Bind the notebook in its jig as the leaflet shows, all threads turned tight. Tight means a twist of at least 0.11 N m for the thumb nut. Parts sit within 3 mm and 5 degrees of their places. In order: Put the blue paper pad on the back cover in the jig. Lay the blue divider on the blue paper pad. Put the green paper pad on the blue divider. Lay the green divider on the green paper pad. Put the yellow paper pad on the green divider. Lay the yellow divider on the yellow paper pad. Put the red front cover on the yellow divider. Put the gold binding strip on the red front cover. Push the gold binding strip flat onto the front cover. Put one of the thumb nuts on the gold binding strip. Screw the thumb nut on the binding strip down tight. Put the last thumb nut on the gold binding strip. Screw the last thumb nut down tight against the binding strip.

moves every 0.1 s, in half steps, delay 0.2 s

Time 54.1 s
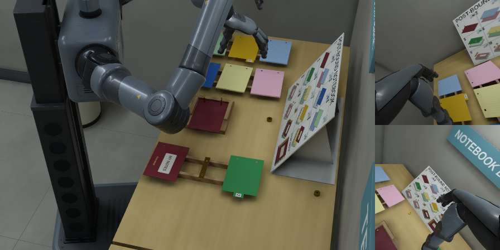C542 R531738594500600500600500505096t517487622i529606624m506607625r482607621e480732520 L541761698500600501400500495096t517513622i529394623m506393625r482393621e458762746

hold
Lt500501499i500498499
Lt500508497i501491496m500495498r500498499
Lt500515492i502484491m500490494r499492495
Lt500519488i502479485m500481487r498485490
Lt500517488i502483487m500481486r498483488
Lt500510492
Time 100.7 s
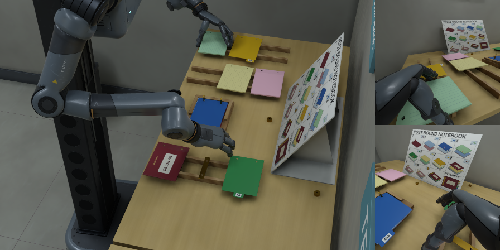C542 R508805567500588547599505491096t517488622i529604624m506606625r482606621e398749556 L518814715499582442404516524096t517515621i529391622m506390623r482390620e453704753

Lm500505501
Lt500499501m500504501r500504501
Li500502501m500502501r500501501
Lt500495501i500504501m500503500r500501501
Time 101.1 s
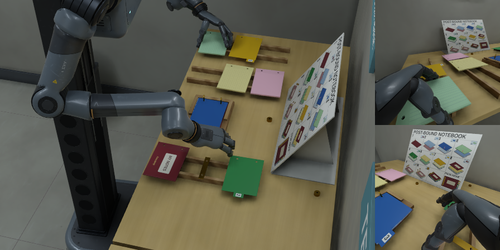C542 R508805567500588547599505491096t517488622i529604624m506606625r482606621e398749556 L517814715499582442404516524096t517513622i529398624m506393624r482394621e453704753

Lt499493502m500503500
Lt499492502i500504500m500504500r500501500
Lt499491503i500503500m500506501r500501500
hold
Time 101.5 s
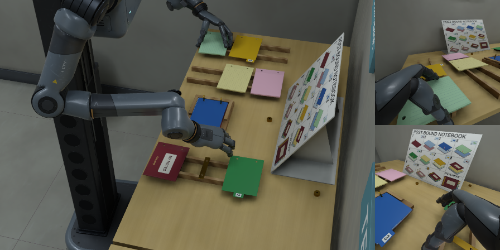C542 R508805567500588547599505491096t517488622i529604624m506606625r482606621e398749556 L517814715498582442404515524096t518515621i528403625m506393624r482393621e453704753

hold
L502494498
L502486498
L500480500
L500476502
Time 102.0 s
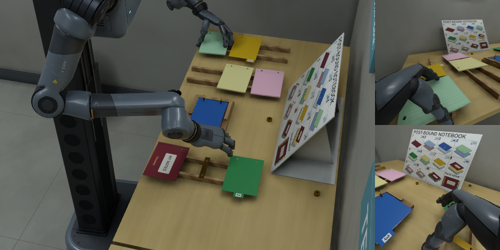C542 R508805567500588547599505491096t517488622i529604624m506606625r482606621e398749556 L518813715498582442404515524096t517513621i528405625m506393624r482393621e453702753

L500474500
L500476500
L500486500
hold
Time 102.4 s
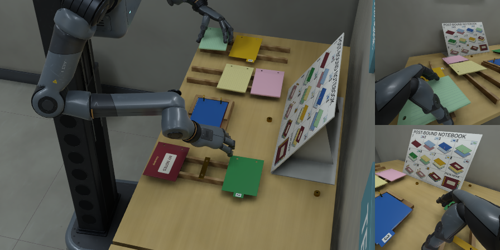C542 R508805567500588547599505491096t517488622i529604624m506606625r482606621e398749556 L518808715499582442404515524096t517513621i528405625m506393624r482393621e453698754

hold
hold
L497492484
L497486468
L494478448
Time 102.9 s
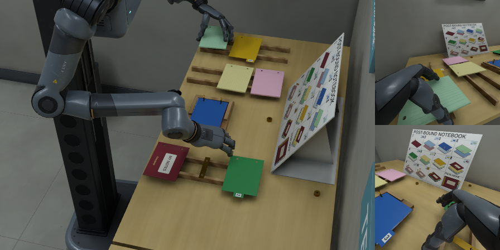C542 R508805567500588547599505491096t517488622i529604624m506606625r482606621e398749556 L517807714499582442404516524096t517513621i528405625m506393624r482393621e453696754

L494472430
L493476418
L493482410500502500500
L493490404
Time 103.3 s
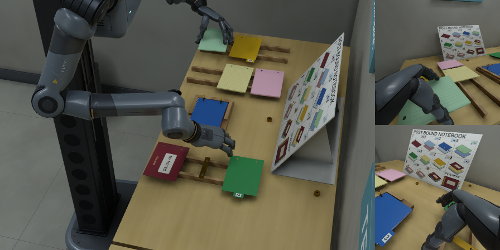C542 R508805567500588547599505491096t517488622i529604624m506606625r482606621e398749556 L516802702498582442404515524096t517513621i528405625m506393624r482393621e451694755

L492496400
L490498398502502500500
L490496400
L492496400
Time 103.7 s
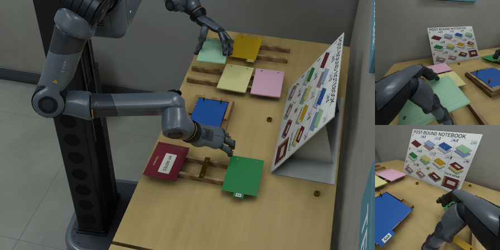C542 R508805567500588547599505491096t517488622i529604624m506606625r482606621e398749556 L514801678497582443405515526096t517513621i528405625m506393624r482393621e435709750

L492498400500502500500t498493503
L494500398
L494500398502502500500
L492498396
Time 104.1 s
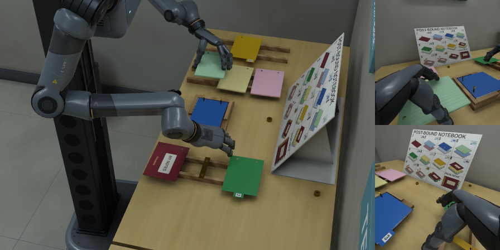C542 R508805567500588547599505491096t517488622i529604624m506606625r482606621e398749556 L513800658497582443405515527096t517513622i528405625m506393624r482393621e424725738

L490498398
L490498398500502502500
L492498398
L493502406
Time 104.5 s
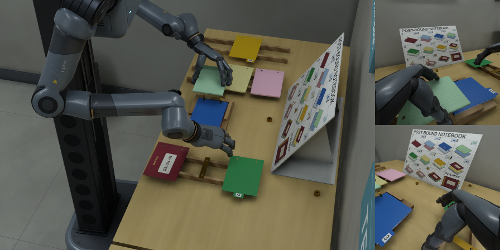C542 R508805567500588547599505491096t517488622i529604624m506606625r482606621e398749556 L511800633495583444405514528096t516512622i528405626m506393624r482393621e416743713

L491506418t501494502r500502501
L490510436e502514452
L490516452e511510478
L493518466e514508490
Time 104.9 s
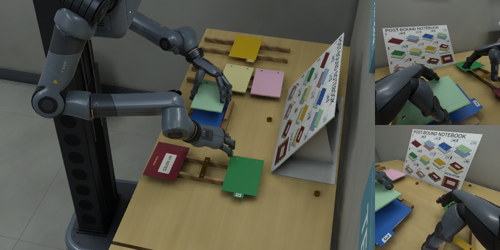C542 R508805567500588547599505491096t517488622i529604624m506606625r482606621e398749556 L509802615495583444405513529096t517512622i528405626m506393624r482393621e415748697

L493516476500500500500e512508496
L496508486
hold
hold
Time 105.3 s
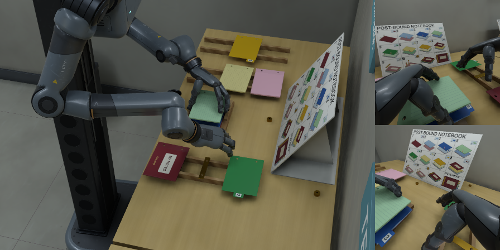C542 R508805567500588547599505491096t517488622i529604624m506606625r482606621e398749556 L508805609495583445405513529096t517512622i528405626m506393624r482394621e418750695

hold
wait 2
L500500502
L500500502
hold
